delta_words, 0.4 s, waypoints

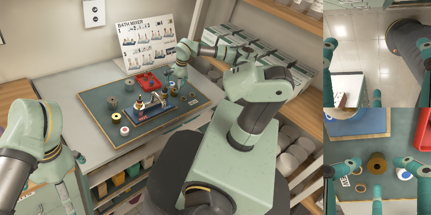R 185 747 942, 1 100 -1, -6 1 100, 64, tips 0 -40 146, 35 20 147, -35 20 146. L -175 548 251, 0 100 0, 42 0 91, 142, tips 0 82 147, 71 -41 147, -71 -41 147. Base. Camera 818, 10 69 71, 99 -14 0

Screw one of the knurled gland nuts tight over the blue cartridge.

R down 9 tipaway 0 close 5t500504500i496497500m504498500 L right 0 tipaway 0 B500500500
